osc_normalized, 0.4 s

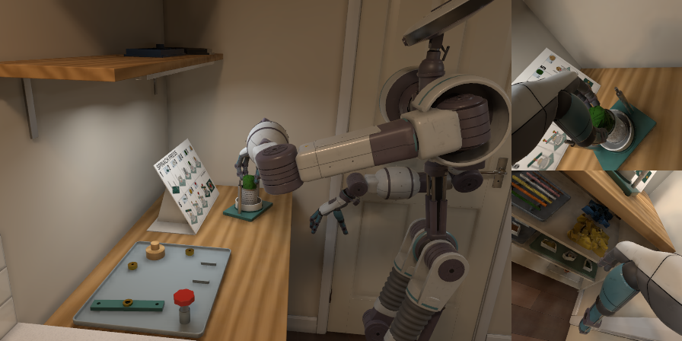R 232 -385 752, -9 -6 -99, 99 -14 -8, 119, tips 21 -14 152, 30 130 154, 6 130 155. L 592 -308 1013, 1 0 -100, -73 68 -1, 51, tips 22 -21 153, 29 -92 154, 6 -93 155. Base. Camera 454 1233 1555, 7 -95 -31, -100 -8 3

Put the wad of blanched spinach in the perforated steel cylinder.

[0.000, 0.000, 0.000, 0.000, 0.000, 0.000, -1.00, 0.000, 0.000, 0.000, 0.000, 0.000, 0.000, 0.000, 0.000, 0.000, -0.001, -0.001, -0.094, 0.000, 0.000, 0.000, 0.39, 0.000, 0.000, 0.000, 0.000, 0.000, 0.000, 0.000, 0.000, 0.000, 0.000, 0.000, 0.000]
